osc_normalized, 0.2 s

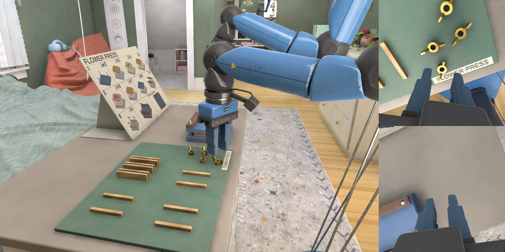R 539 -314 162, 34 -7 -94, -20 -98 0, 20. L 450 42 58, 0 0 -100, -56 -83 0, 30. Base. Camera 354 680 362, 24 -90 -36, -97 -25 -2

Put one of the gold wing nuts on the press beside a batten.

[0.000, 0.000, 0.000, 0.000, 0.000, 0.000, 0.58, 0.001, 0.000, -0.030, 0.011, 0.010, 0.008, 0.36, 0.000, 0.000, 0.000]
